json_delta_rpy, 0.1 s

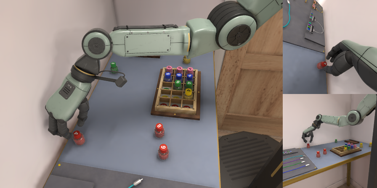R 66 747 76, 11 17 -98, -61 79 7, 26, tips 20 34 149, 31 79 150, 8 78 150, -14 49 79. Base. Camera -350 592 574, 70 -9 -71, -21 -97 -8

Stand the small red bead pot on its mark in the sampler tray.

{"arm": {"position": {"x": -0.3, "y": 0.5, "z": -7.2}}}
